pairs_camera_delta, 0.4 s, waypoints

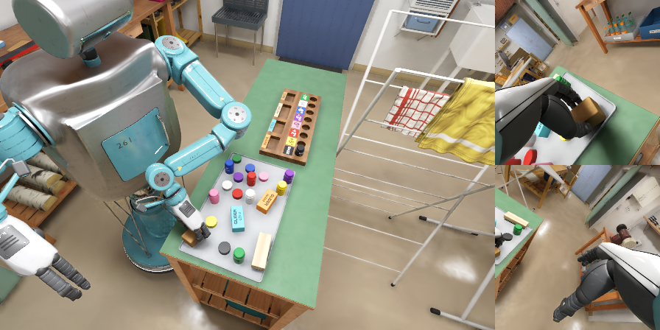R -341 188 458, -5 63 78, 81 48 -34, 96, tips 15 -12 123, 21 106 124, 4 106 125. L -169 211 786, -5 63 78, -83 -46 32, 36, tips 15 -21 124, 24 -72 125, 6 -72 125. Base. Camera 797, 4 -63 -78

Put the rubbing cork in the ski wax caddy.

R: position x=+0 y=+0 z=+0 | L: position x=+30 y=-59 z=-33 rotation rx=+0.0 ry=+0.1 rz=+0.0 grip=-15 thumb thumb_x=+2 thumb_y=-22 thumb_z=-6 index index_x=-1 index_y=+13 index_z=-3 middle middle_x=+0 middle_y=+9 middle_z=-3 | base forward=+0 left=+0 turn_left=+0.0
